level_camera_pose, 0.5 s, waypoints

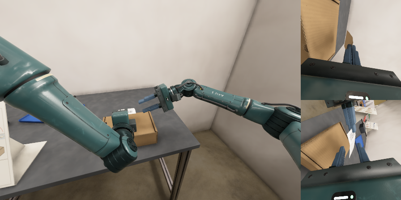R -31 265 403, -93 35 -14, -36 -93 10, 35. L -112 276 357, -21 21 96, -4 -98 20, 0. Base. Head -11 30. Camera 452, 0 50 86, 100 0 0
R492566351407535486464407510035 L472569339479521596496402520000 B500500500 E500500

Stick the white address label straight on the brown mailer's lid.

R487566359433573487427432496035 L472576339479519596496402519000
